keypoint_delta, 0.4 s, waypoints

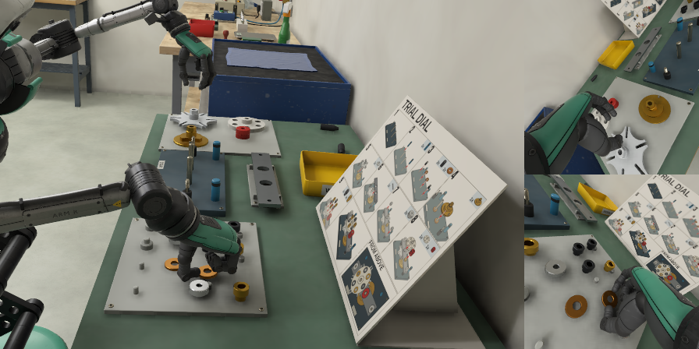R -43 502 725, 1 100 10, 85 -6 53, 16, tips 17 24 107, 18 67 108, 6 43 71, -10 41 64, -21 39 58. L -155 367 1438, 0 100 0, -93 0 37, 35, tips 15 -21 124, 23 -72 125, 6 -72 125, -10 -40 66, -22 -39 60. Base. Camera 505, 3 40 92, 100 -9 0

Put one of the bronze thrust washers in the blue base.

R500495500513499508487501492t500508497i501491497m500501496r499501496l501501497 L500500500496500502504500498t500500500i500500500m500500500r500500501l500500500 B500500500
